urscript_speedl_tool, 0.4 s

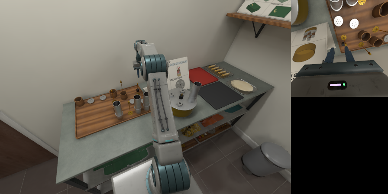R -33 501 752, -1 100 4, -96 0 -26, 33. Base. Head -23 44. Camera 1545, 0 70 71, 100 0 0

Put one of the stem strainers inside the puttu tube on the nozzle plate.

speedl(in_tool([-0.037, 0.051, 0.097, 0.00, 0.06, 0.01]), a=5)
rq_move(178)
set_base([0.000, 0.000, 0.000])
set_head([0.00, 0.00])
